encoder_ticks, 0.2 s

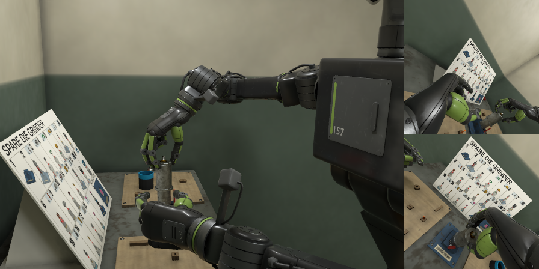R joints 71 71 -66 130 58 -78 58, 435 -264 154, 0 0 -100, 100 1 0, 28, tips 3 25 123, 26 64 125, 8 71 125, -10 43 56, -22 42 51. L joints 38 35 -52 97 123 -18 17, 499 -25 162, -18 -98 0, -98 18 0, 25, tips 15 -19 124, 15 -74 125, 7 -43 74, -10 -40 66, -21 -39 59. Torso joints 441. Base. Camera 651 616 415, -33 -92 -20, -94 33 2
2861,2856,1292,3526,2709,1158,2711,28,3,25,123,26,64,125,8,71,125,-10,43,56,-22,42,51,2478,2441,1451,3150,3451,1839,2245,25,15,-19,124,15,-74,125,7,-43,74,-10,-40,66,-21,-39,59,441,0,0,2048

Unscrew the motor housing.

2849,2898,1305,3481,2837,1284,2446,15,16,54,114,23,54,122,6,53,119,-10,44,56,-21,41,51,2478,2441,1451,3150,3450,1839,2245,24,15,-19,124,15,-75,126,7,-43,74,-10,-40,66,-21,-39,59,441,0,0,2048
